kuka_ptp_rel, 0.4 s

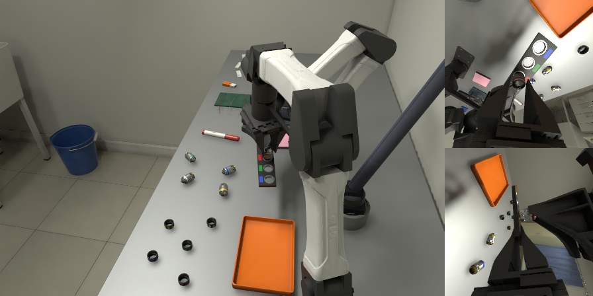R joints 21 -30 165 -23 38 67, 223 -68 138, 26 94 -22, -4 23 97, 7. L joints 63 18 73 76 86 5, 210 -29 163, 4 -23 -97, 85 51 -9, 31. Camera 153 681 687, 19 -79 -59, -98 -22 -3

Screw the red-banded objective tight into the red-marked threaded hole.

R: GRIP(0.0)
L: PTP_REL {A1 -4.87, A2 -3.52, A3 6.29, A4 -2.05, A5 -1.03, A6 42.96}
